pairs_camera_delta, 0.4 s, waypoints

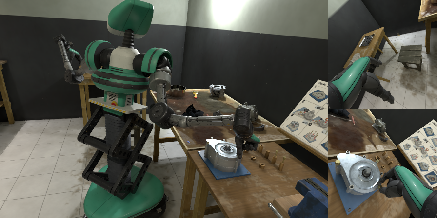R 309 184 834, -6 92 40, 69 -25 68, 0, tips 7 40 124, 23 55 126, 7 45 71, -10 41 64, -22 40 58. L -706 -360 1639, -6 92 39, -50 32 -81, 96, tips 15 12 123, 21 -106 124, 4 -106 125, -13 -107 122, -28 -104 102. Base. Camera 581, 6 -92 -39

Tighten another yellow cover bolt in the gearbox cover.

R: position x=+0 y=+0 z=+0 thumb thumb_x=+10 thumb_y=+5 thumb_z=-2 index index_x=-4 index_y=-6 index_z=-2 middle middle_x=+0 middle_y=+0 middle_z=-1 ring ring_x=+0 ring_y=+0 ring_z=+0 little little_x=+0 little_y=+0 little_z=+0 | L: position x=+0 y=+0 z=+0 | base forward=+0 left=+0 turn_left=+0.0
